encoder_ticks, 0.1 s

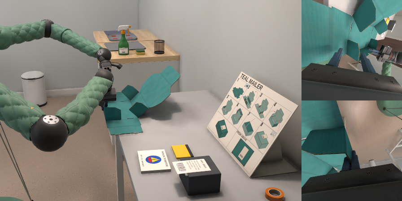R joints 67 48 -75 119 -93 67 -24, 663 -69 50, 1 50 -87, -100 1 -1, 3. L joints 90 60 -103 111 125 -42 28, 716 177 80, 3 -75 -66, -5 -66 75, 55. Torso joints 594. Base. Camera 535 -1684 700, 21 91 -36, 98 -22 0
2812,2596,1194,3397,985,2809,1777,3,3069,2730,875,3315,3473,1566,2368,55,594,0,0,2048

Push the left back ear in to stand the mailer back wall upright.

2812,2595,1193,3394,988,2812,1777,0,3087,2698,901,3279,3452,1459,2234,55,594,0,0,2048
